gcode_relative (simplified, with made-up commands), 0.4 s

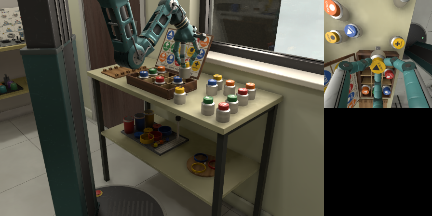R 349 238 141, 0 0 -100, -97 -25 0, 32, tips 0 -25 152, 21 12 152, -20 12 152. Base. Camera 233 -998 498, 1 91 -42, 100 -2 -1

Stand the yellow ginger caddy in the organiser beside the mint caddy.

G91 G1 X-61.8 Y69.4 Z3.5 A-0.1 B0.0 C16.6 S17.0
